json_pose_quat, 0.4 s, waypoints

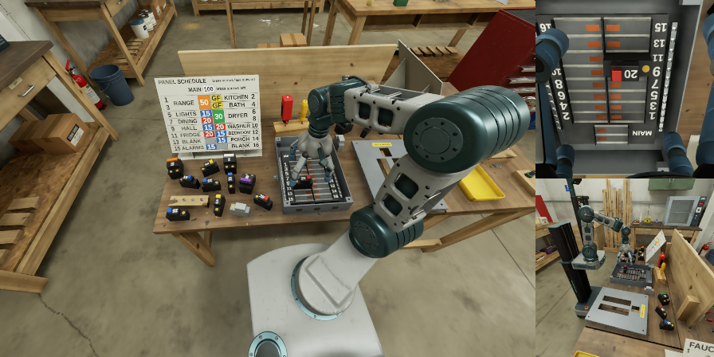R 427 -64 169, 0 0 -100, 77 64 0, 136, tips 0 -78 162, 96 0 156, 0 76 162, -96 0 156. Base. Head -9 55. Camera 11 152 735, 56 -9 -82, -16 -99 0
{"arm": {"position": [0.427, -0.064, 0.169], "rotation": [0.000, -0.426, -0.905, 0.002], "gripper": 0.136, "thumb": [0.000, -0.078, 0.162], "index": [0.096, 0.000, 0.156], "middle": [0.000, 0.076, 0.162], "ring": [-0.096, 0.000, 0.156]}, "base": [0.000, 0.000, 0.000], "head": [-0.160, 0.968]}

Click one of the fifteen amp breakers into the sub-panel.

{"arm": {"gripper": 0.160, "thumb": [0.000, -0.093, 0.157], "index": [0.124, 0.000, 0.138], "middle": [0.000, 0.093, 0.158], "ring": [-0.124, 0.000, 0.138]}}
